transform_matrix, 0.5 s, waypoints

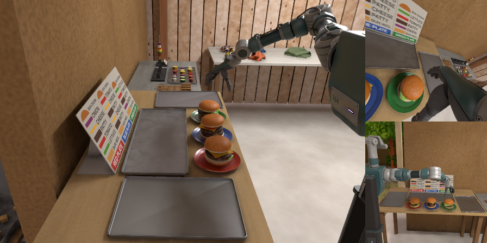R 338 -670 185, 0 -1 -100, 80 -60 0, 96, tips 15 -18 120, 21 111 121, 4 112 122, -12 113 119, -27 105 102. Base. Camera 505 677 639, 0 -90 -43, -100 -1 2
matrix: 0.600 0.800 0.000 0.338 0.800 -0.600 -0.006 -0.670 -0.005 0.004 -1.000 0.185; gripper: 0.096; thumb: 0.015 -0.018 0.120; index: 0.021 0.111 0.121; middle: 0.004 0.112 0.122; ring: -0.012 0.113 0.119; little: -0.027 0.105 0.102
base: 0.000 0.000 0.000

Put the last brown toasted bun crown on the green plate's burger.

matrix: 0.602 0.799 0.009 0.273 0.799 -0.602 -0.009 -0.638 -0.002 0.012 -1.000 0.229; middle: 0.004 0.111 0.122; little: -0.028 0.108 0.099
